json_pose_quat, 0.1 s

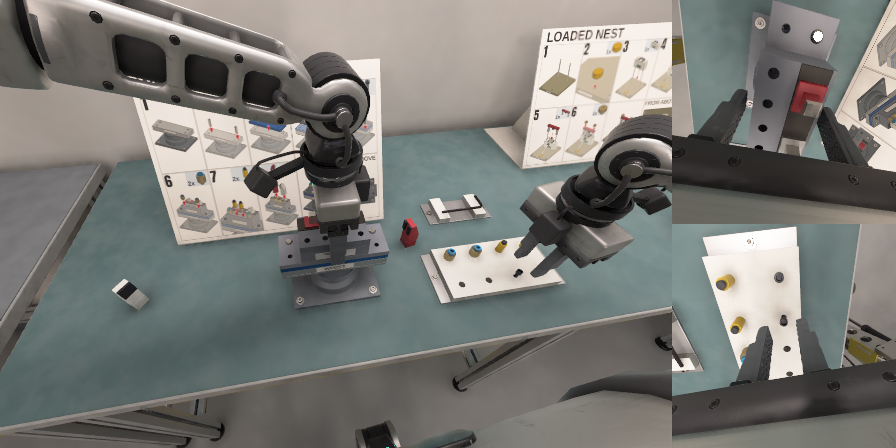R 280 -383 929, 0 0 -100, -100 -7 0, 27. L 369 -73 979, 0 0 -100, 100 -7 0, 75. Base. Head -13 50. Camera 115 -18 1309, 63 -15 -76, -23 -97 0
{"right": {"position": [0.280, -0.383, 0.929], "rotation": [0.001, 0.731, -0.683, 0.001], "gripper": 0.027}, "left": {"position": [0.369, -0.073, 0.979], "rotation": [0.003, 0.731, 0.682, 0.000], "gripper": 0.075}, "base": [0.000, 0.000, 0.000], "head": [-0.231, 0.868]}

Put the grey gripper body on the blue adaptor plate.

{"left": {"position": [0.369, -0.072, 0.980], "rotation": [0.001, 0.731, 0.682, 0.000]}}
